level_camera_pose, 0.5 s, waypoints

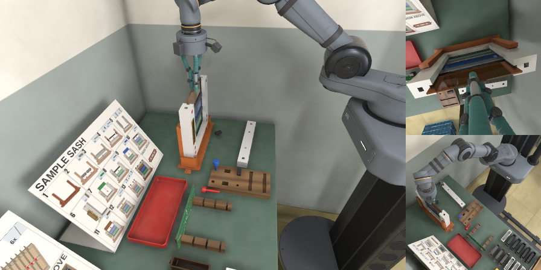R -43 424 795, 1 100 0, -31 0 95, 9. Base. Camera 1468, -2 64 77, 100 3 0
R489606449501600500469500595009 B500500500

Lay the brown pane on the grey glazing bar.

R489610449501600500470500595000
